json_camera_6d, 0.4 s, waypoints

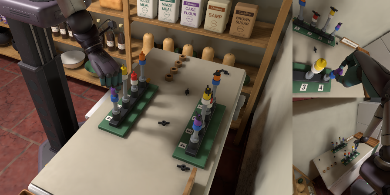R -111 -34 866, 2 76 64, 70 45 -56, 8, tips 15 31 125, 15 64 125, 6 45 63, -10 42 56, -22 41 51. Base. Camera 739, 0 -75 -66
{"arm": {"position": [-0.111, -0.034, 0.866], "rotation": [0.717, -0.459, 0.524, 0.696, 0.452, -0.557], "gripper": 0.008, "thumb": [0.015, 0.031, 0.125], "index": [0.015, 0.064, 0.125], "middle": [0.006, 0.045, 0.063], "ring": [-0.010, 0.042, 0.056], "little": [-0.022, 0.041, 0.051]}, "base": [0.000, 0.000, 0.000]}

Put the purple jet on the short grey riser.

{"arm": {"position": [-0.112, -0.026, 0.874], "rotation": [0.718, -0.459, 0.523, 0.696, 0.452, -0.558], "gripper": 0.000, "thumb": [0.015, 0.032, 0.124], "index": [0.015, 0.063, 0.125], "middle": [0.006, 0.045, 0.063], "ring": [-0.010, 0.042, 0.056], "little": [-0.021, 0.041, 0.052]}, "base": [0.000, 0.000, 0.000]}
